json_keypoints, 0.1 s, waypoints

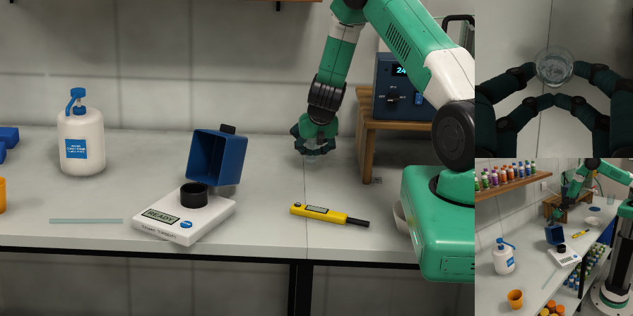R 302 -582 63, 7 -61 -79, -99 -11 0, 34, tips 18 -24 147, 18 26 147, -18 6 141, -18 -6 141. Camera 401 1233 853, 4 -91 -42, -100 -6 2
{"arm": {"points": [293.9, -508.4, 157.7, 328.6, -579.0, 63.2, 275.0, -584.7, 63.2], "thumb": [18.4, -23.8, 146.5], "index": [18.4, 26.1, 146.8], "middle": [-18.4, 5.7, 141.0], "ring": [-18.4, -6.2, 141.2]}}

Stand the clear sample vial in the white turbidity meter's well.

{"arm": {"points": [302.1, -473.3, 200.6, 328.9, -544.9, 106.0, 289.7, -548.9, 106.2], "thumb": [18.4, -4.3, 139.7], "index": [18.4, -1.9, 136.5], "middle": [-18.4, -0.8, 137.1], "ring": [-18.4, 0.6, 138.3]}}
